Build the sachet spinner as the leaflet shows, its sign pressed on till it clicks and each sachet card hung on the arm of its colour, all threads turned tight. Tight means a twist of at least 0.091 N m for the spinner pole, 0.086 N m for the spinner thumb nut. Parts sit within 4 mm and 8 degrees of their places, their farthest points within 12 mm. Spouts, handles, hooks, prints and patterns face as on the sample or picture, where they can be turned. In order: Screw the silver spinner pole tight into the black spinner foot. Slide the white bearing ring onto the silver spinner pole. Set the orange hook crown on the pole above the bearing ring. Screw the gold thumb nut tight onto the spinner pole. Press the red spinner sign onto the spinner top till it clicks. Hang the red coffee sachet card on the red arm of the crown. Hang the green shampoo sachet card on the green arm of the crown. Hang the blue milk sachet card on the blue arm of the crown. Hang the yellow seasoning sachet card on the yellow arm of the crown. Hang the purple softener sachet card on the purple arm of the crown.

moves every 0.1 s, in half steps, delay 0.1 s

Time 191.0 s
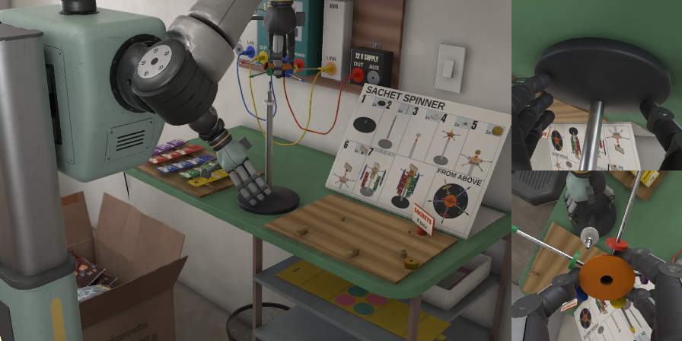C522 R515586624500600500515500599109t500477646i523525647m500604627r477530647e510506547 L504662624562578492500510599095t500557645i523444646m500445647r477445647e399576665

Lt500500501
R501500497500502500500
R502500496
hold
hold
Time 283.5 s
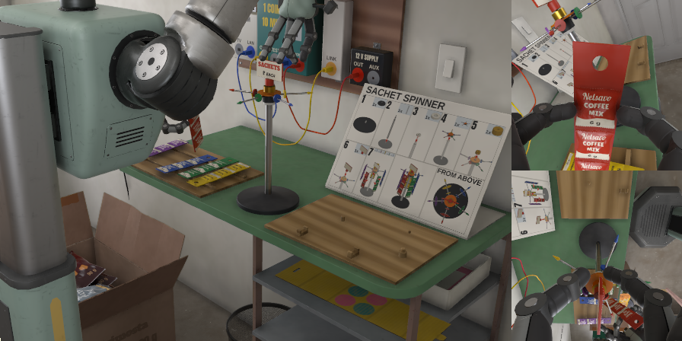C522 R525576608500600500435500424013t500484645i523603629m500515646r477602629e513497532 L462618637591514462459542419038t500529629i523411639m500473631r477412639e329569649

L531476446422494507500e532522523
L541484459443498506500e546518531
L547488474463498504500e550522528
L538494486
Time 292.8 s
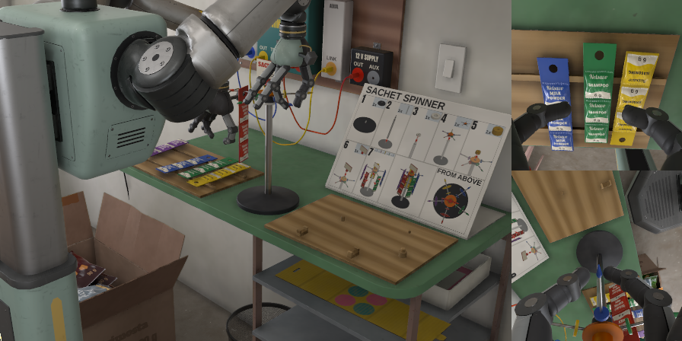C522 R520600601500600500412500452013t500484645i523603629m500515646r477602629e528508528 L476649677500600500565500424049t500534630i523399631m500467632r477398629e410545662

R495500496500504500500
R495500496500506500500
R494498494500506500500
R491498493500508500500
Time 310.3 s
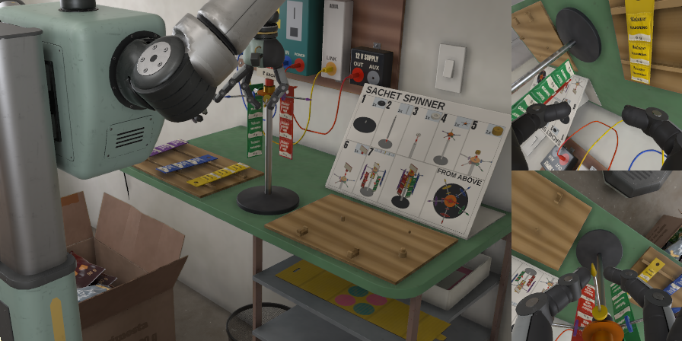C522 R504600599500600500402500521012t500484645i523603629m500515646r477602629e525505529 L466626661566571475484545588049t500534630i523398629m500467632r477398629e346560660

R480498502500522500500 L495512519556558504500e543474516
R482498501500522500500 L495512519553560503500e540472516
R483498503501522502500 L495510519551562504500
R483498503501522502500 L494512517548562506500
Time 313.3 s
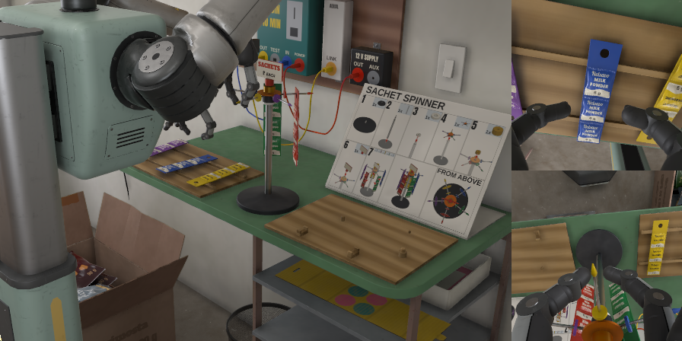C522 R491600606500600500432500574012t500484645i523603629m500515646r477602629e520508540 L459649686500600500575500434049t500534630i523398629m500467632r477398629e395545665

L501518495501504502500e511522503
L500536493502508503500e516538504
L498550492502510503500
L500554493502510503500
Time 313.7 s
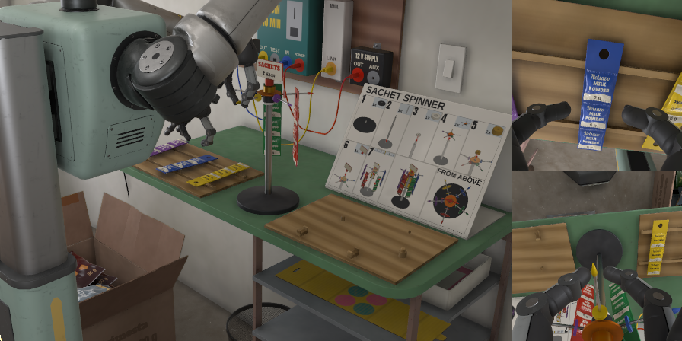C522 R491600606500600500432500574012t500484645i523603629m500515646r477602629e520508540 L459657685498600501572502430049t500534630i523398629m500467632r477398629e397551666

L499548494502508503500
L499538494
L500528496501502502500
L499518498
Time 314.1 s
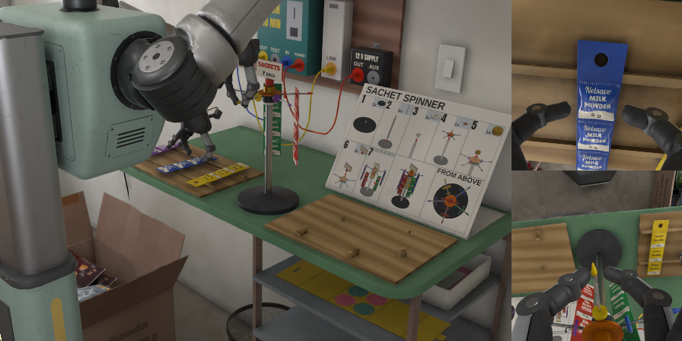C522 R491600606500600500432500574012t500484645i523603629m500515646r477602629e520508540 L459666685496600502569504427049t500534630i523398629m500467632r477398629e400556666

L499510498
hold
L501498497
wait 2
Lt500499499m500502499
Lt500496499m500505499
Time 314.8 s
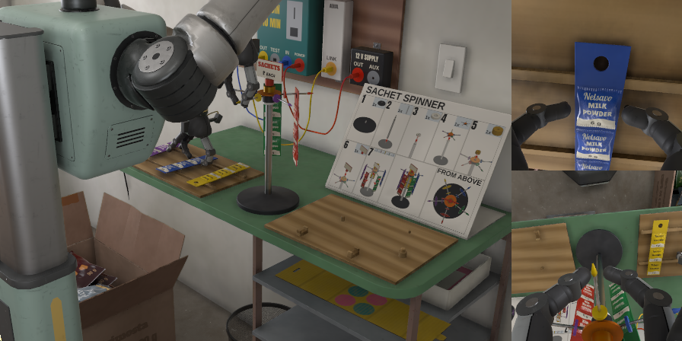C522 R491600606500600500432500574012t500484645i523603629m500515646r477602629e520508540 L459667685496600502569504427049t500534630i523398629m500467631r477398629e401556666

Lm500505499
Lm500504500
Lt500497500m500505500
Lt500494500m500505500
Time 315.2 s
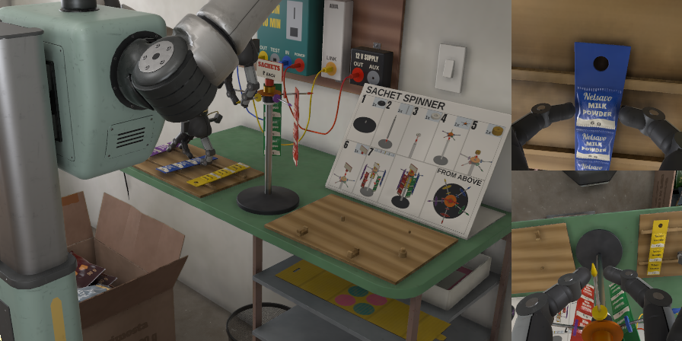C522 R491600606500600500432500574012t500484645i523603629m500515646r477602629e520508540 L459667685496600502569504427040t500530629i523398629m500473631r477398629e401556666

Lm500505500
Lt500499500m500502499
Lt500498498i500502501m500507497r500502501
Lt500496497i500505504m500510495r500505504
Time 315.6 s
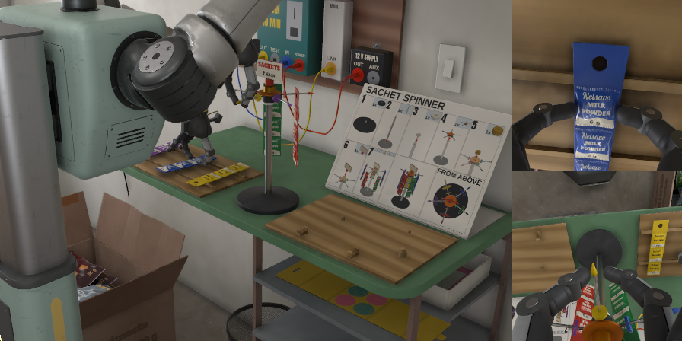C522 R491600606500600500432500574012t500484645i523603629m500515646r477602629e520508540 L459667685496600502569504427038t500529630i523398630m500473631r477398630e401556666

Li500506505r500506505
R500492496 L501494497t500494497i500506505m500510496r500506505
R501482495 L501486497i500506505r500506505
R508468490500488500500 L500476496i500507505r500507505
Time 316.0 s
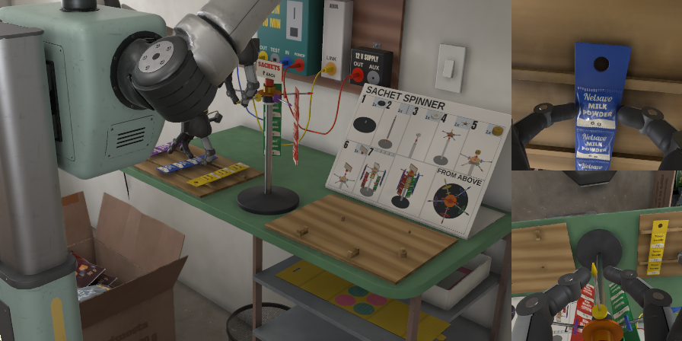C522 R491599606500600500432500573012t500484645i523603629m500515646r477602629e520507539 L459666685496600502569504427038t500530629i523405636m500474631r477405636e401556666

R517462483500474500500 L498466497499498498500t500494498i500507505r500507505
R533474473500452500500e502478464 L499458494500492496500i500507504r500506504
R546490468500434500500e508482458 L498454489499480494500i500506504r500505503
R554496470500428500500e510488462 L500450481494458490500
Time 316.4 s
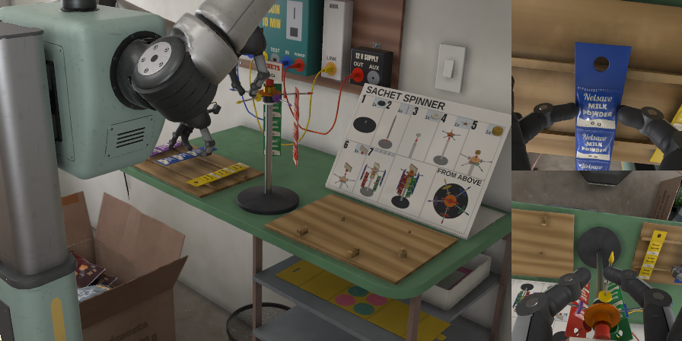C522 R498593602500600500411500546012t500484645i523603629m500515646r477602629e521503531 L459658684499600501574501433038t500530629i523413641m500474631r477412641e396552666

R558498477500426500500e508490470 L501450474490436483500i500504502r500503502
R560498487500424500500 L500454469486424480500i500502501r500503502
R558498496499424498500 L499462468481420481500
R557500505499424498500 L499468468478422483500i500502501m500509497r500501500
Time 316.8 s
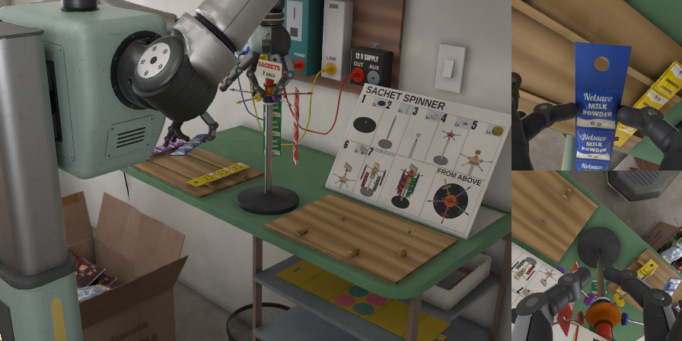C522 R511593599500600500400500491012t500484645i523603629m500515646r477602629e522501525 L459648678514599494597485481038t500530629i523416643m500474631r477416643e381553667

R556504511499430498500 L500470469476422484500
R537520508502452499500 L502474468473424486500e440516497
R519534500502476499500 L501476467468426486500r500502501e442514493
R507530496500490500500e503510512 L501476467465426488500e445518491
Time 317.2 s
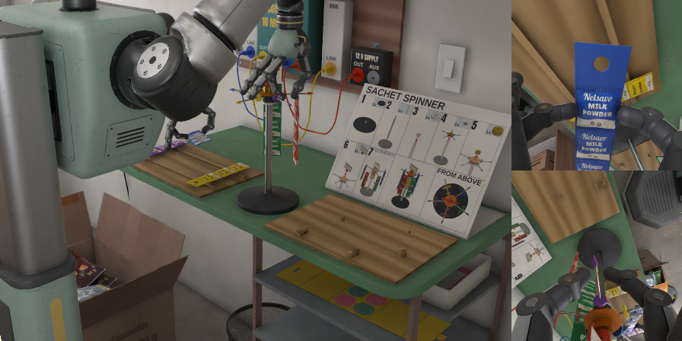C522 R519598601500600500410500455012t500484645i523603629m500515646r477602629e522502527 L459643672531594487588477541038t500530629i523418644m500474631r477416643e367556666

R501518497 L500476469461426489500i500501500r500504502e444520489
R499506498 L499478471457428491500
L499480471455430492500
L500478469452432494500i500503501r500502500
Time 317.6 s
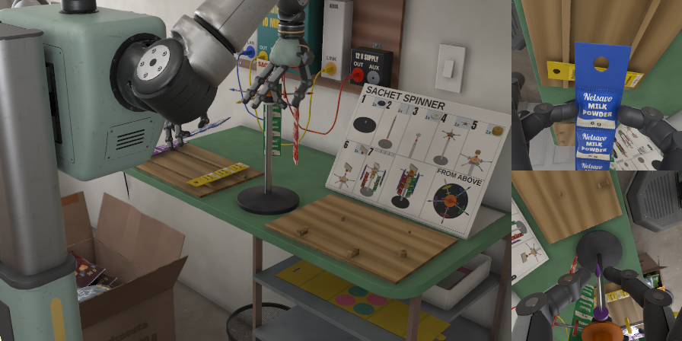C522 R520600601500600500411500454012t500484645i523603629m500515646r477602629e522503527 L460638666548586480551492586038t500530629i523419644m500474631r477420644e354561663

L500480469450436495500
L501480471447438497500
L501480471442440497500
L501480471441442498500
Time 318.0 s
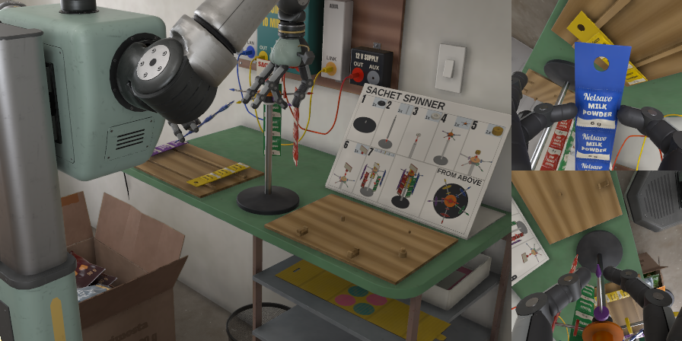C522 R520600601500600500411500454012t500484645i523603629m500515646r477602629e522503527 L460633660561574473506529595038t500530629i523422645m500474631r477422644e344564659

L500482472439444499500e465504481
L501480471437446500500
L501480471436450501500
L500482469431454502500
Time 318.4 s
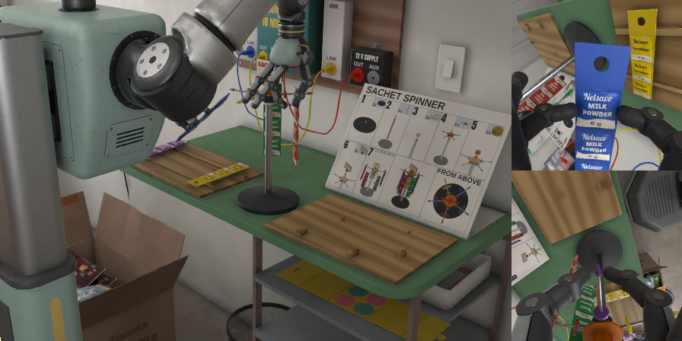C522 R520600601500600500411500454012t500484645i523603629m500515646r477602629e522502528 L461629654573560468472569566038t500530629i523422645m500474631r477422644e337565655

L500480469429456503500
L501480471428458504500
L501478471426462505500
L500478469424468506500
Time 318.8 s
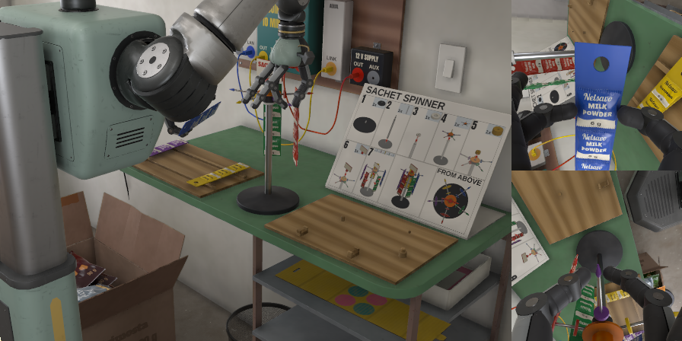C522 R520600601500600500411500454012t500484645i523603629m500515646r477602629e522502528 L461625648583543464457590509038t500530629i523422645m500474631r477422644e331567651

L501478467422470507500
L503478466422472507500
L504478465422476507500
L504476465421482508500
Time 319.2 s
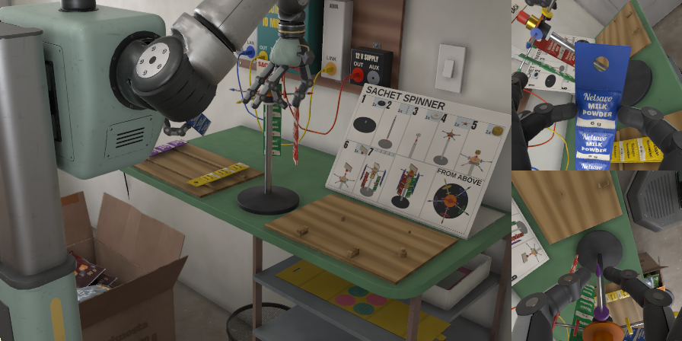C522 R520600601500600500411500454012t500484645i523603629m500515646r477602629e522502528 L462620641589525462457574449038t500530629i523422645m500474631r477422644e329568649

L508474463418484507500
L515472458418488507500
L522474459421492508500
L535478465437496508500
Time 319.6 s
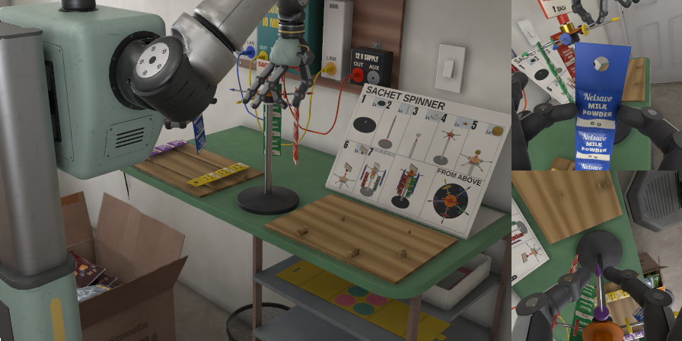C522 R520600601500600500411500454012t500484645i523603629m500515646r477602629e522502528 L465614633591506460460528413038t500530629i523422645m500474631r477422644e331571651

L546486475458498504500e543520528
L538492486479498501500e542514524
L526496493
L511498496500500500500
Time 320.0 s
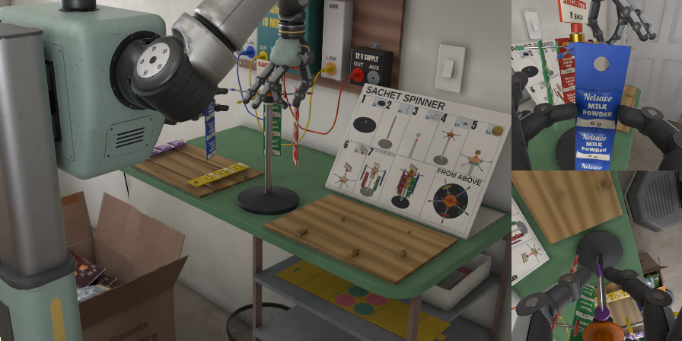C522 R520600601500600500411500454012t500484645i523603629m500515646r477602629e522502528 L473612630592500460461509409038t500530629i523422645m500474631r477422644e339574655

hold
hold
hold
hold
hold
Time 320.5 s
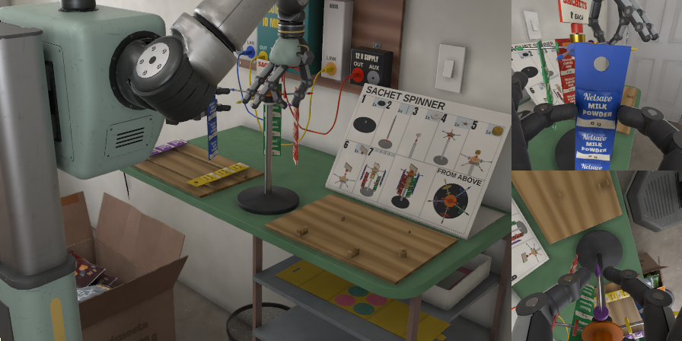C522 R520600601500600500411500454012t500484645i523603629m500515646r477602629e522502528 L473612630592500460460509409038t500530629i523422645m500474631r477422644e339574655

L501500497
hold
L499500498
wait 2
L500498496
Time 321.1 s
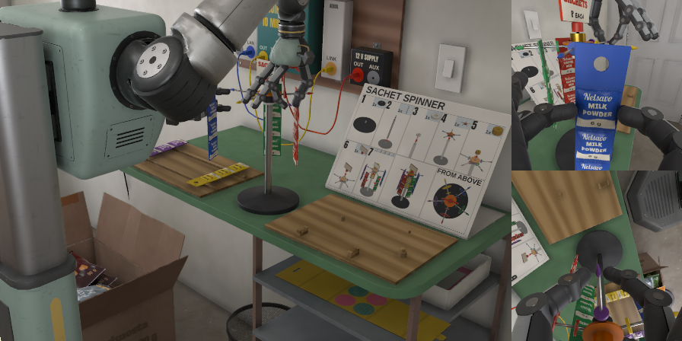C522 R520600601500600500411500454012t500484645i523603629m500515646r477602629e522502528 L473612630592500460461509409038t500530629i523422645m500474631r477422644e339574655

L502498499498500501500
L507498508
L516498519494502501500
L526498531490504503500
L535500531490504503500
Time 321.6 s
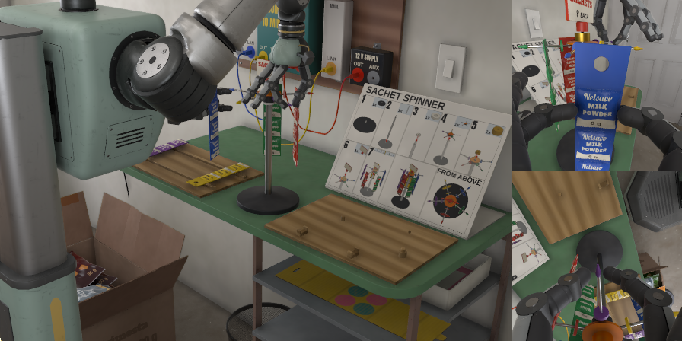C522 R520600601500600500411500454012t500484645i523603629m500515646r477602629e522502528 L476612633591499459459506409038t500530629i523422645m500474631r477422644e342575657

L539498519492504502500
L536498502495502503500
L533498489
L531498481
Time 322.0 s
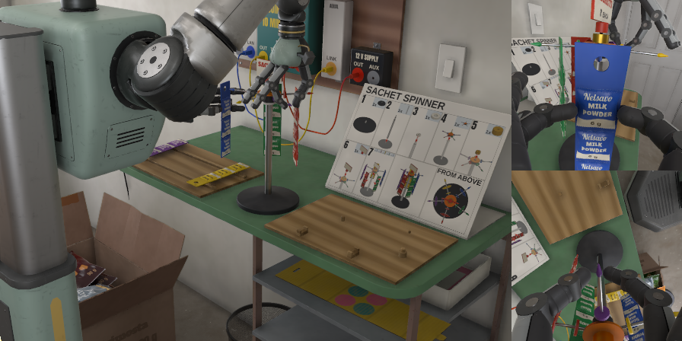C522 R520600601500600500411500454012t500484645i523603629m500515646r477602629e522502528 L484612637590499457457500410038t500530629i523422645m500474631r477422644e350577660

L530498480
L529500483
L529504483
R501500497 L523506484
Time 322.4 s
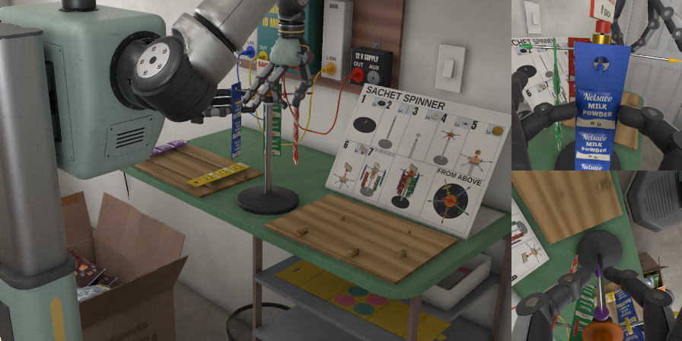C522 R520600601500600500411500454012t500484645i523603629m500515646r477602629e522502528 L491612633590499457457500410038t500530629i523422645m500474631r477422644e356580662

L515502486
L508500493
hold
hold
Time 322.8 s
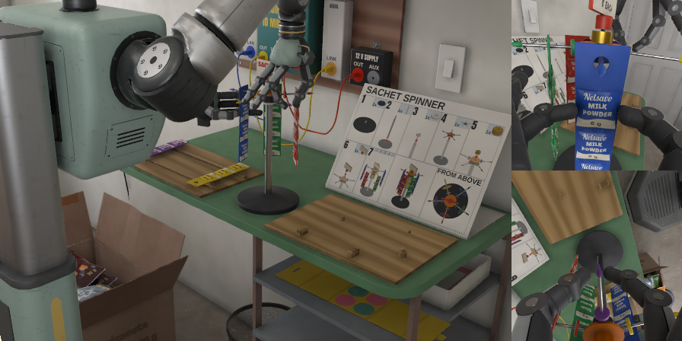C522 R520600601500600500411500454012t500484645i523603629m500515646r477602629e522502528 L494613632590499457457500410038t500530629i523422645m500474631r477422644e358581662

hold
Lt500497499m500505499
Lt500500501m500501500
Lt500501500m500499500
Lt500501500
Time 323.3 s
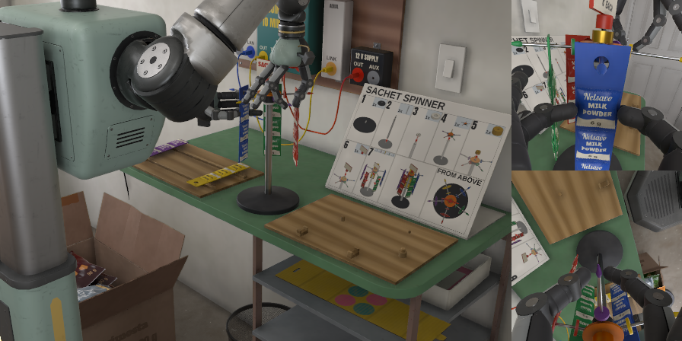C522 R520600601500600500411500454012t500484645i523603629m500515646r477602629e522502528 L494613632590499457457500410039t500530630i523422645m500474631r477422644e358581662

Lt500502500m500498500
Lt500504500i500491495m500496500r500491496
Lt500504501i500486492m500495501r500487493
Li500486492r500483490
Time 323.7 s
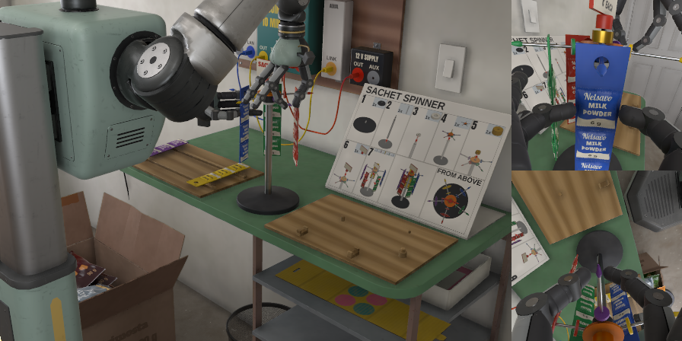C522 R520600601500600500411500454012t500484645i523603629m500515646r477602629e522502528 L494613632590499457457500410043t500532629i523418643m500471631r477417643e358581662

Li500488492r500485490
Lt500501500i500490493
Li500492494m500499500r500493495
Li500494496
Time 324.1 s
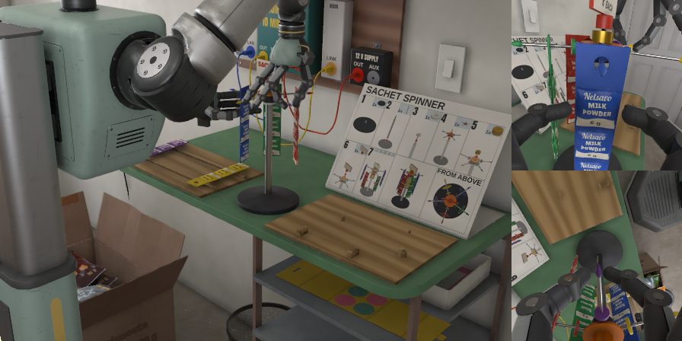C522 R520600601500600500411500454012t500484645i523603629m500515646r477602629e522502528 L494613632590499457457500410049t500534630i523403633m500468632r477400632e358581662

L495498499i500496497r500498498
R498498497500502500500 L488498503r500498498
R498498497500504500500 L475498508i500499499e485488498
R497498495502504499500 L461498516r500497497
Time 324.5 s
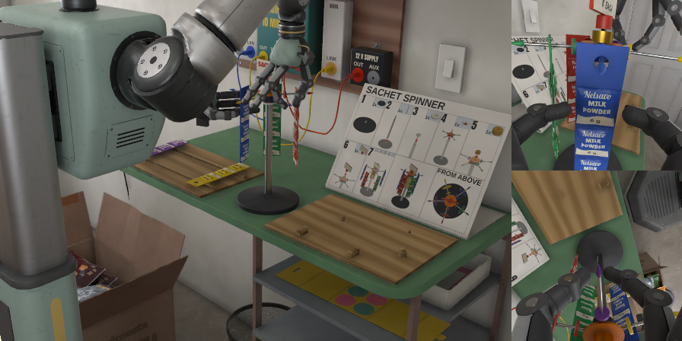C522 R520600601500600500411500455012t500484645i523603629m500515646r477602629e522502528 L492613633591499457457500409049t500534630i523399631m500467632r477400631e355579662

R494498494502506499500 L449500524510500501500
R492498495500508500500 L439506527526502505500
R491500493500510500500 L442510528547504509500
R491500493500512500500 L453516523567510514500
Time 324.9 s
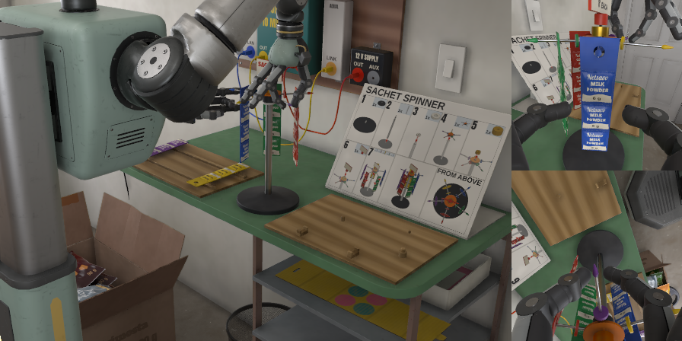C522 R518600601500600500408500460012t500484645i523603629m500515646r477602629e523503527 L480615639590508458457511410049t500534630i523399631m500467632r477399631e344573658

R490498492500514500500 L465520519576516517500
R489498493500516500500 L473522516577520519500
R486500492501516502500 L476524514575526520500
R484500493501518502500 L479524512573532521500
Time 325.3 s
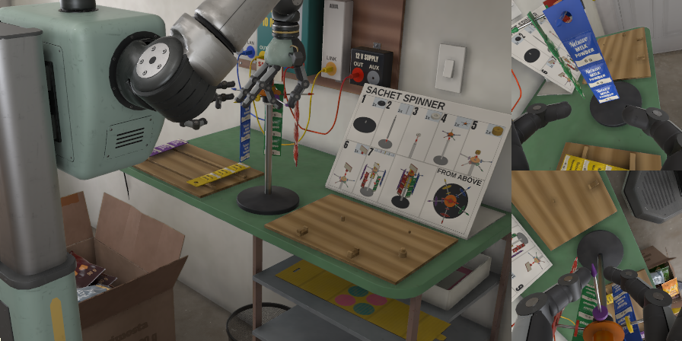C522 R516600600500600500404500471012t500484645i523603629m500515646r477602629e524503527 L472620643582542461443550434049t500534630i523399631m500467632r477400631e341566657

R483500491500520500500 L483526510570538523500e544472523
R481500492500522500500 L486528508568542524500e559466528
R483498494500522500500 L488530507564546525500e569466529
R483498494500522500500 L488530507559550528500
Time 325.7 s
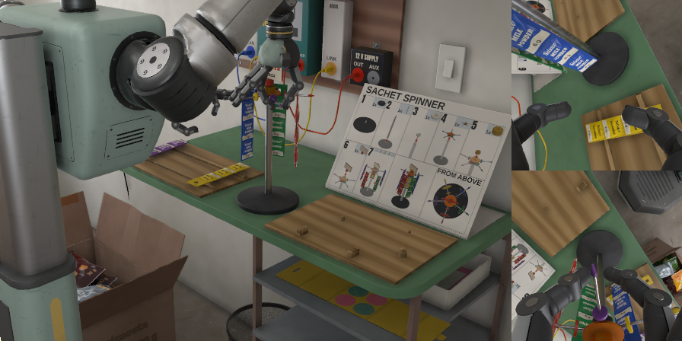C522 R512600599500600500401500486012t500484645i523603629m500515646r477602629e524504527 L468627646562572470422561484049t500534630i523399631m500467632r477400631e351560662

R481498495500524500500e501500509 L489530509554554531500
R482498497500524500500e502496511 L490532506550556533500
R480500498501522502500e501502509 L488536507546558533500
R480500498501522502500 L488540507540562536500
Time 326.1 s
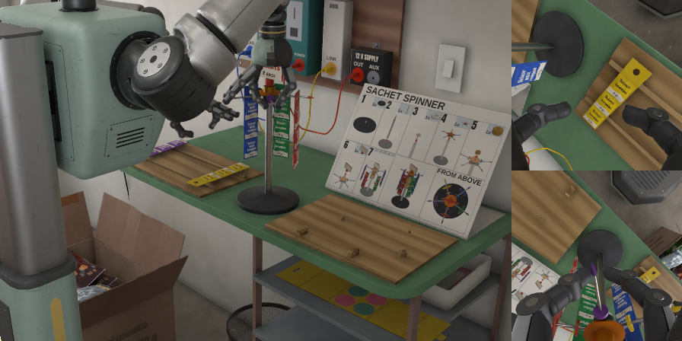C522 R508600599500600500400500504012t500484645i523603629m500515646r477602629e524504528 L465635649533593484416537540049t500534630i523399631m500467632r477400631e372551667

R480498498500522500500 L488542507532560537500
R481498500500522500500 L488546507525554534500
R479500501500522500500 L491542505518538526500
R479500501500522500500 L496532500508518514500
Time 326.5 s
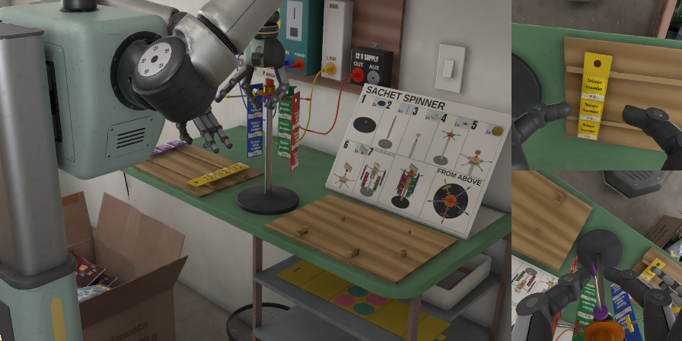C522 R504600599500600500402500521012t500484645i523603629m500515646r477602629e524505530 L462645651504600498436504577049t500534630i523399631m500467632r477400631e394548666

R480498502500522500500 L497518499502506503500
R481498504502522499500
R480498505502522499500
R481498504501522502500
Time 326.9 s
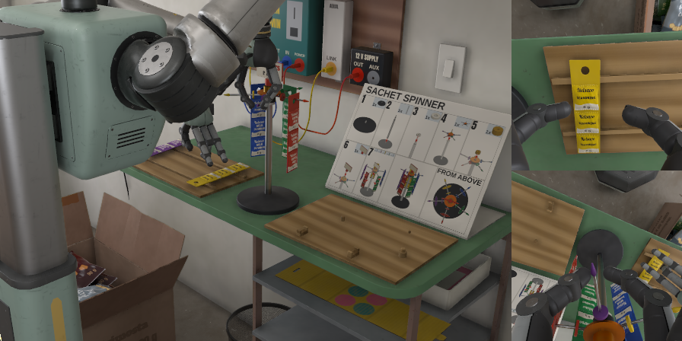C522 R500600600501600500407501537012t500484645i523603629m500515646r477602629e523506532 L462649651500600500440500580049t500534630i523399631m500467632r477400631e396549666

R484500505501522502500
R485500507500522500500
R485498507500522500500
R484498508500522500500
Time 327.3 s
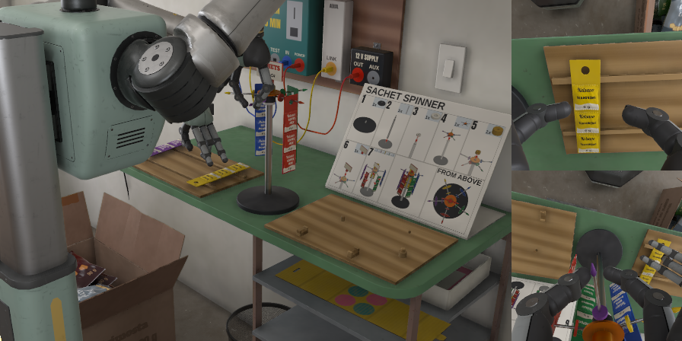C522 R497600602500600500415500553012t500484645i523603629m500515646r477602629e523507535 L462649651500600500440500580049t500534630i523399631m500467632r477400631e396549666

R485498507500520500500e490500515
R487498505500518500500
R489498504500516500500
R490500506501514502500
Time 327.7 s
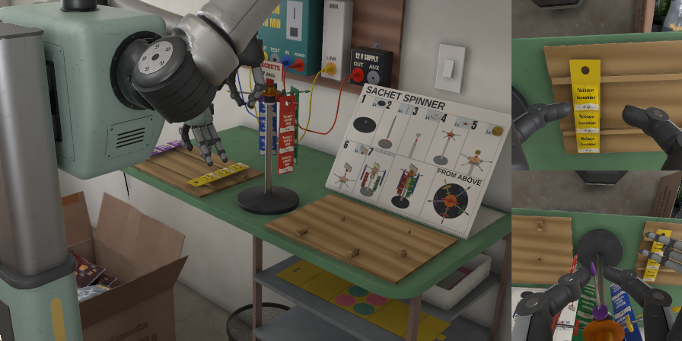C522 R494600604500600500424500565012t500484645i523603629m500515646r477602629e521507537 L462649651500600500440500580049t500534630i523399631m500467632r477400631e396549666

R493500504501512502500
R495498503502510499500
R494498501502508499500
R496498500500506500500
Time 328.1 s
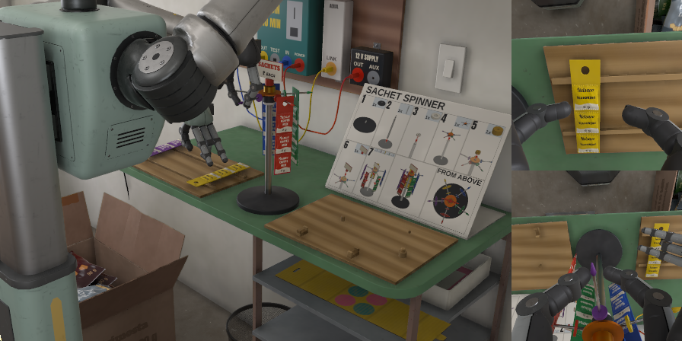C522 R492600606500600500430500571012t500484645i523603629m500515646r477602629e521508539 L462649651500600500440500580049t500534630i523399631m500467632r477400631e396549666

R497498499500506500500
R497498499
R499500498500502500500
hold
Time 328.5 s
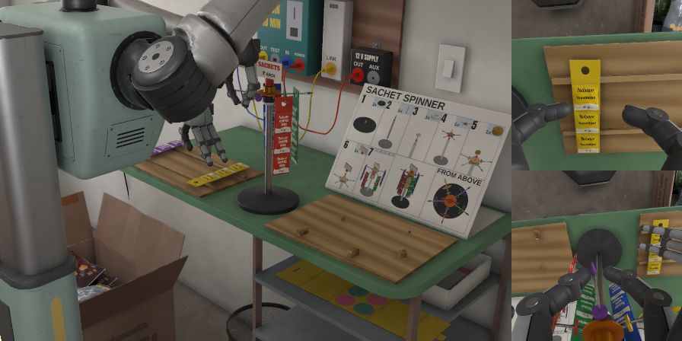C522 R491600606500600500432500573012t500484645i523603629m500515646r477602629e521508539 L462649651500600500440500580049t500534630i523399631m500467632r477400631e396549666

hold
R498498497
hold
hold
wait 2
